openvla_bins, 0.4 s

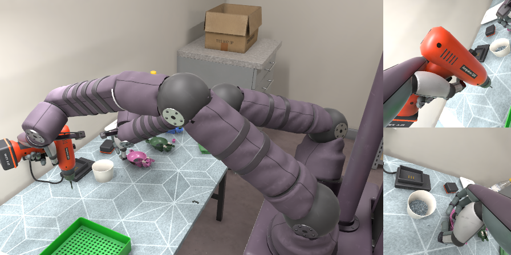R -275 113 1262, -2 87 50, -50 -44 74, 6, tips 16 26 122, 16 59 123, 6 35 80, -9 32 70, -22 32 62. L -434 114 944, -25 83 50, 50 55 -66, 0, tips 53 -51 126, 18 -24 103, 5 -26 73, -8 -23 67, -19 -21 73. Camera 1505, 2 -87 -50

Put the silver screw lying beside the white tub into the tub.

128 148 139 126 125 126 14 128 128 128 128 128 128 128 128 128 128 128 128 128 128 128 128 128 128 128 128 128 0 128 128 128 128 128 128 128 128 128 128 128 128 128 128 128
